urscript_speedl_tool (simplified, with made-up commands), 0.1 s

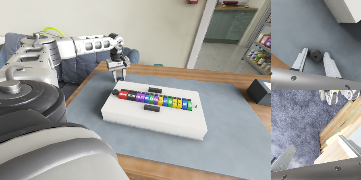R 430 112 -184, 0 100 0, -66 0 75, 110. L -90 390 565, 0 100 0, -91 0 -41, 40. Base. Head 49 40. Camera 412, 0 64 77, 100 0 0

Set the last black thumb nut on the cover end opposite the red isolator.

right: speedl(in_tool([0.000, 0.000, 0.000, 0.00, 0.00, 0.00]), a=5)
right: rq_move(0)
left: speedl(in_tool([-0.004, -0.003, -0.002, 0.00, 0.00, 0.00]), a=5)
left: rq_move(231)
set_base([0.000, 0.000, 0.00])
set_head([0.00, 0.00])
